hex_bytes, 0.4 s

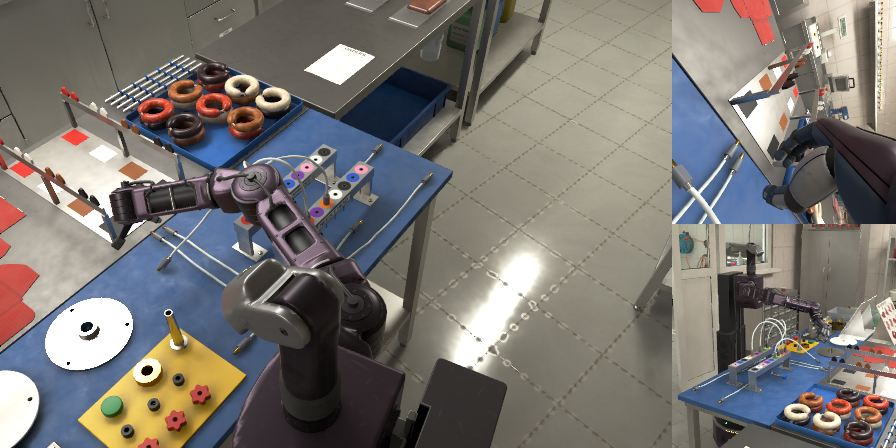R -403 925 894, 32 86 39, -74 -3 67, 28, tips 13 19 104, 20 60 106, 5 59 105, -8 34 55, -18 32 49. Base. Camera 1077, 0 73 68, 100 0 0

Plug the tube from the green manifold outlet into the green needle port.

7CE6E59948E7977964A78800800800800800800800800800800800800800800800800800800
